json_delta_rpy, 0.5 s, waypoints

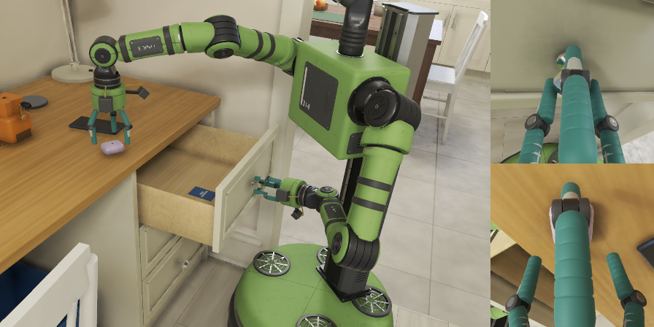R 617 -190 802, -1 0 -100, 71 -71 0, 82. L 195 -125 620, 49 -85 -20, -54 -48 69, 34. Camera 746 907 1347, -38 -79 -49, -92 39 8

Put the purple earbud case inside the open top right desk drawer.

{"right": {"position": {"x": 1.6, "y": 1.3, "z": -26.3}, "rotation": {"roll": 0.0, "pitch": -0.2, "yaw": 0.2}}, "left": {"position": {"x": -2.4, "y": 1.8, "z": -1.0}, "rotation": {"roll": 0.3, "pitch": 0.3, "yaw": 0.1}, "grip": 0.00}}
